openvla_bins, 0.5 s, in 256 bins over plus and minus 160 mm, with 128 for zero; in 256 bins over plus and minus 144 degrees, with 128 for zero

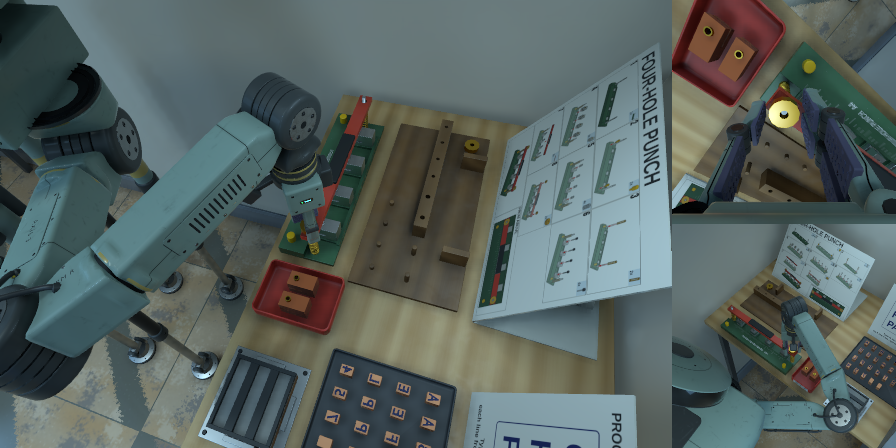R -46 -2 682, 7 52 85, -33 -79 51, 37. Base. Camera 687, -7 -52 -85

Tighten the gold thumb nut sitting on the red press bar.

128 128 128 128 128 128 18 128 128 128
